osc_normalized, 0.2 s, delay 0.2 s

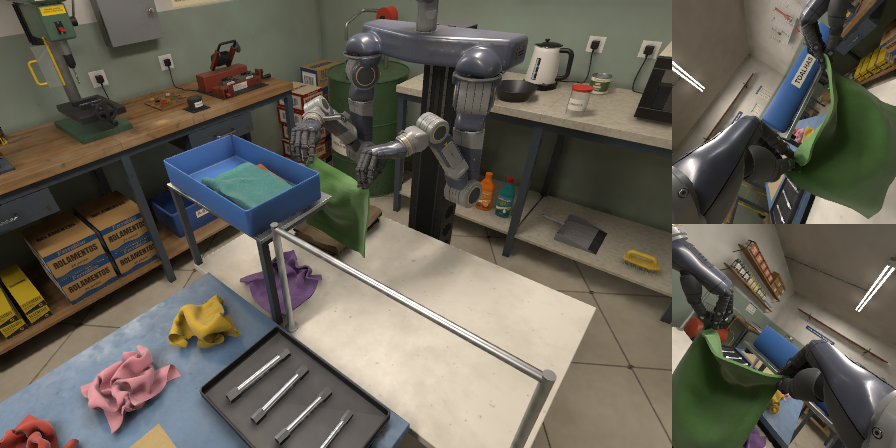R 454 -86 318, 56 41 -72, 58 43 69, 0, tips 15 47 124, 22 54 127, 5 42 123, -12 47 122, -28 49 109. L 442 118 306, 60 2 -80, -67 55 -50, 0, tips 16 -40 125, 22 -54 127, 2 -50 125, -13 -47 121, -28 -49 110. Base. Camera 1129 740 845, -55 -59 -58, -71 70 -5

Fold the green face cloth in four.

[-0.033, 0.202, -0.003, 0.000, 0.000, 0.000, 1.00, 0.000, 0.000, 0.000, 0.000, 0.000, 0.000, 0.000, 0.000, 0.000, 0.000, 0.000, 0.000, 0.000, 0.000, 0.000, -0.036, 0.205, -0.008, 0.000, 0.000, 0.000, 1.00, 0.000, 0.000, 0.000, 0.000, 0.000, 0.000, 0.000, 0.000, 0.000, 0.000, 0.000, 0.000, 0.000, 0.000, 0.000, 0.000, 0.000, 0.000]
